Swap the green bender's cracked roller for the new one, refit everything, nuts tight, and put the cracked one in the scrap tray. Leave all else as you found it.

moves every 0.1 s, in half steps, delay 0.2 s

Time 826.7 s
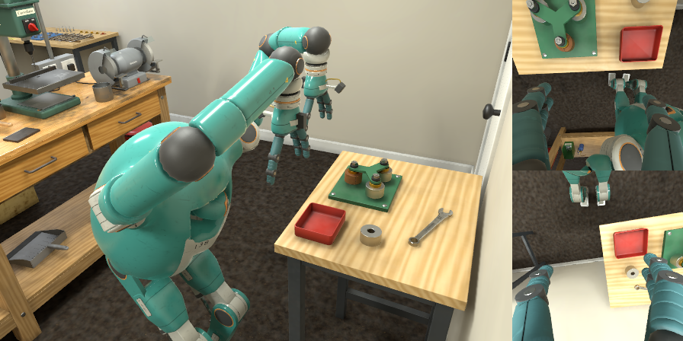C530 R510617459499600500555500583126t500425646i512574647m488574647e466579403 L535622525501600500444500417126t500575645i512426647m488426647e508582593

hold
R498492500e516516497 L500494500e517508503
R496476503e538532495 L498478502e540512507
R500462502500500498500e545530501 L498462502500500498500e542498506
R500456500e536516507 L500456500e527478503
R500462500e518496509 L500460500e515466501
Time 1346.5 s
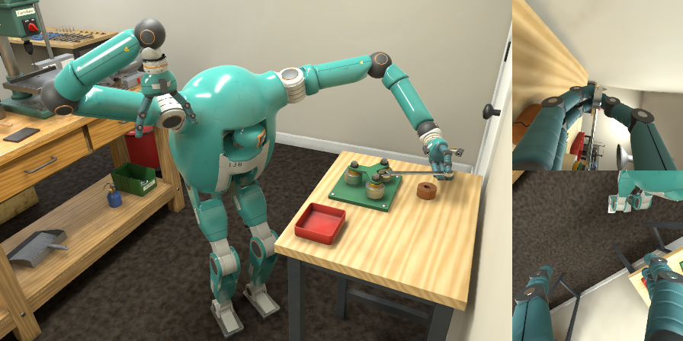C530 R433607501500600500586500550126t500425646i512574647m488574647e368585503 L630661513488509401505401490000t500505642i512490647m488489648e604609620

L492502500
L492500500
L496500501
hold
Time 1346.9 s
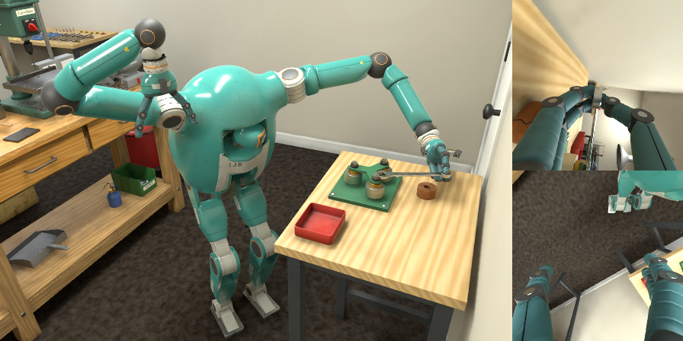C530 R433607501500600500586500550126t500425646i512574647m488574647e368585503 L628662513488509401505401490000t500505642i512490647m488489648e604610620

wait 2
L496500501
L492500502
L490500502t500474481i500522489
L488500500
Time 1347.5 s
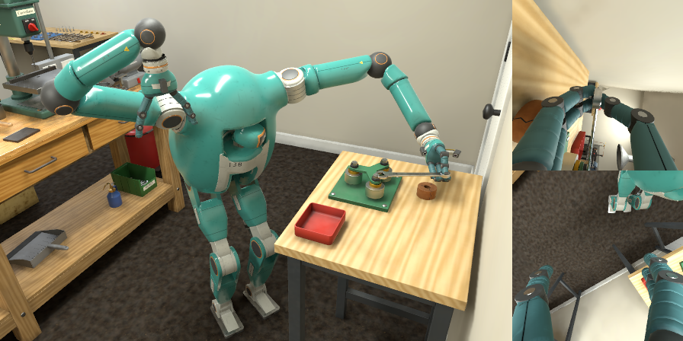C530 R433607501500600500586500550126t500425646i512574647m488574647e368585503 L628662513488509401505401490000t500505642i512490647m488489648e604609621

L489500498
L491498494500504500500
L493498475500514500500
L494498460500524502500
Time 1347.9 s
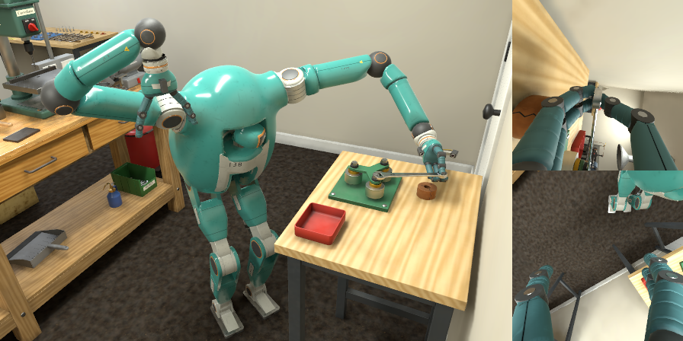C530 R433607501500600500586500550126t500425646i512574647m488574647e368585503 L626662513488509401505401490000t500505642i512490647m488489648e604609622

L496500470502518502500
hold
hold
hold
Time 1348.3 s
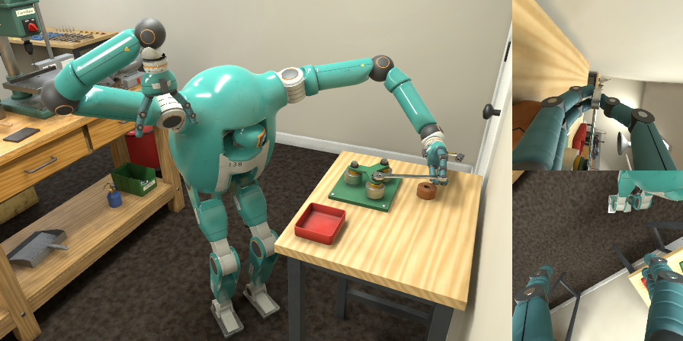C530 R434607501500600500586500550126t500425646i512574647m488574647e368585503 L625662509476510403504401489000t500505642i512489647m488488648e604611615

L493498477
L492498469500498502500
L492498471t500478486i500526486m500529484
hold
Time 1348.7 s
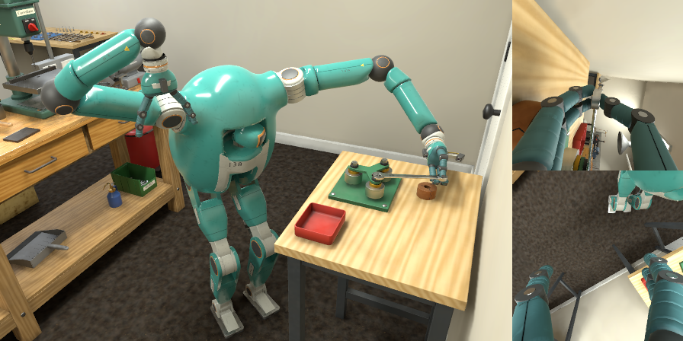C530 R433607501500600500586500550126t500425646i512574647m488574647e368585503 L624662509476510403504401489000t500504641i512489647m488488648e605611615

hold
L496500489500496500500
L498500502500490500500
L498500511500490502500
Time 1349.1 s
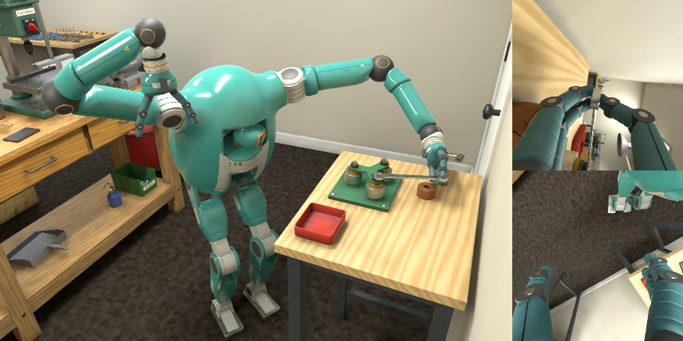C530 R433607501500600500586500550126t500425646i512574647m488574647e368585503 L624662508477510403504401489000t500504641i512488647m488488648e605611615

L499500518502492502500
L499500518502494500500
L501498514500494500500
L502498510i500524487m500528485
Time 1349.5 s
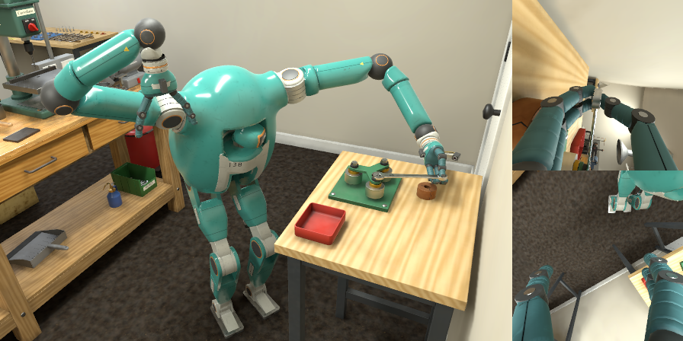C530 R433607501500600500587500550126t500425646i512574647m488574647e368585503 L625662510484510402505401489000t500505642i512490647m488489648e604610619

L503500507502496502500
L505502503502498502500
L508500498500502500500
L513500495500504500500
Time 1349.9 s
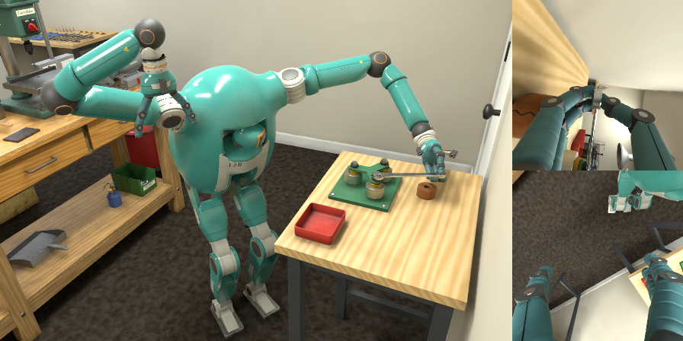C530 R433607501500600500586500550126t500425646i512574647m488574647e368585503 L625662513487510401505401489000t500505642i512490647m488489648e604609622

L516500497
L510498498
hold
hold
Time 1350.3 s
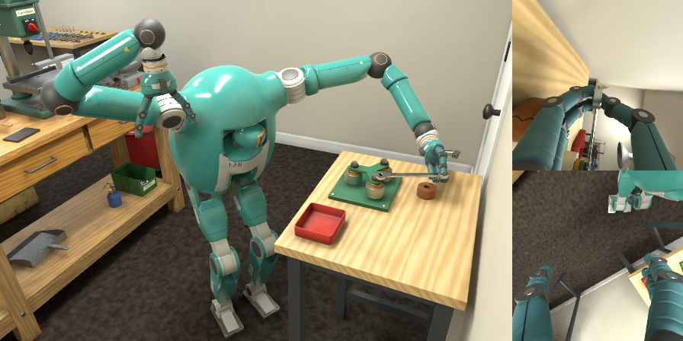C530 R433607501500600500586500550126t500425646i512574647m488574647e368585503 L627662512486510402505401489000t500505642i512490647m488489648e604610620

Lt500476485i500523488m500527486
L504500499
L513498502
L519494502
